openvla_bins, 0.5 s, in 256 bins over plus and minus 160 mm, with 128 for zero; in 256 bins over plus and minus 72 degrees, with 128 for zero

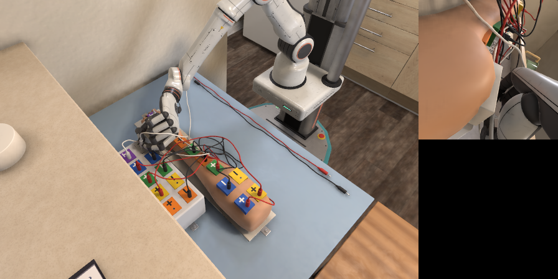R -225 15 913, -77 59 -24, 60 55 -58, 0, tips 21 54 155, 27 79 158, 9 64 89, -14 62 79, -32 60 72. Base. Camera 860, -3 -62 -79

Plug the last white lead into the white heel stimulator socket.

128 128 128 128 128 128 0 128 128 128 128 128 128 128 128 128 128 128 128 128 128 128 128 128 128
